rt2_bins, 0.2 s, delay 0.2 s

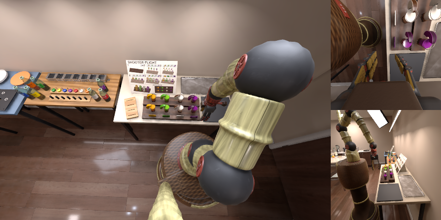R 273 -211 215, 0 -1 -100, 92 -40 1, 60. Camera 31 166 1031, 41 -16 -90, -37 -93 0

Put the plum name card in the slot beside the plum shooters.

1 128 128 128 128 128 128 138
